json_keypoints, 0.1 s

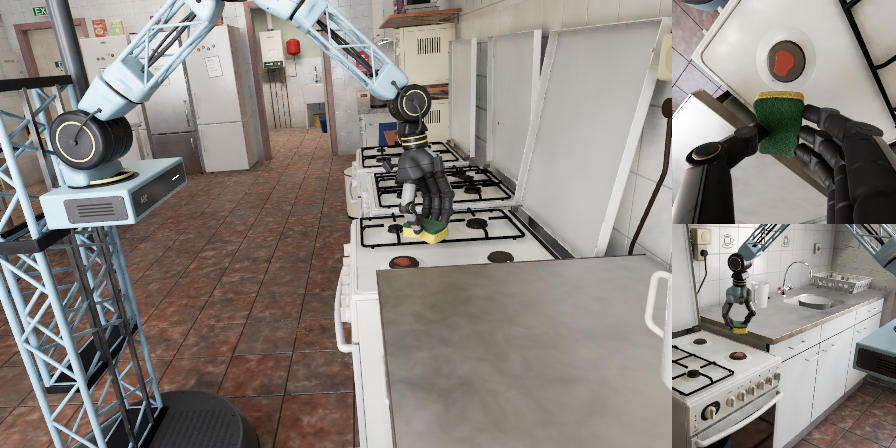R 836 -18 77, 11 -9 -99, 69 73 1, 42, tips 0 -35 177, 30 31 178, 0 30 179, -30 29 178. Camera 689 -1080 467, -6 94 -34, 100 4 -8
{"arm": {"points": [823.3, -7.1, 195.8, 815.0, -40.9, 76.9, 857.7, 4.2, 77.3], "thumb": [0.0, -35.3, 176.7], "index": [30.3, 30.6, 178.4], "middle": [0.0, 30.1, 178.6], "ring": [-30.3, 29.2, 178.4]}}

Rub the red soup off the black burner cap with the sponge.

{"arm": {"points": [783.8, 31.8, 176.8, 779.6, 3.8, 57.9, 811.9, 37.9, 58.0], "thumb": [0.0, -31.0, 175.6], "index": [30.3, 28.0, 177.7], "middle": [0.0, 27.4, 178.2], "ring": [-30.3, 27.1, 177.8]}}
